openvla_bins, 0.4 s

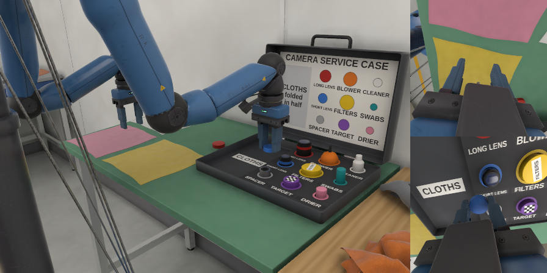R 184 25 1050, 5 93 36, 68 23 -70, 35. L -251 -48 1263, 6 93 36, 74 -28 61, 51. Base. Camera 498, -6 -93 -36

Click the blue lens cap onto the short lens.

154 127 125 128 128 128 0 128 128 128 128 128 128 138 128 128 128
